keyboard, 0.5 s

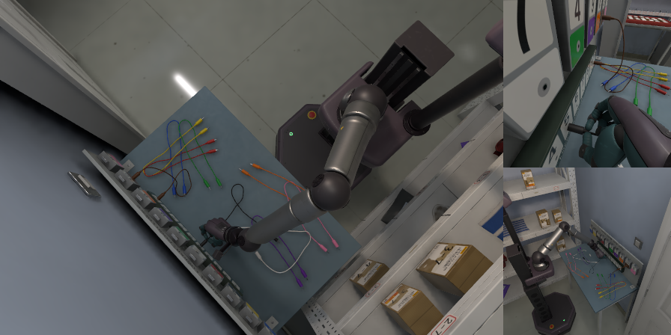R -159 1419 -44, -34 85 -40, -64 10 76, 0, tips 17 37 105, 19 55 107, 6 43 68, -10 41 59, -22 41 54. Base. Camera 1497, 0 99 15, 100 0 0

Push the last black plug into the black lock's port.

> d62 r19 w17 i5 q14 l4 z9 thumb 0 -2 -1 index 0 3 1 middle 0 0 1 ring 0 0 2 little -1 0 0
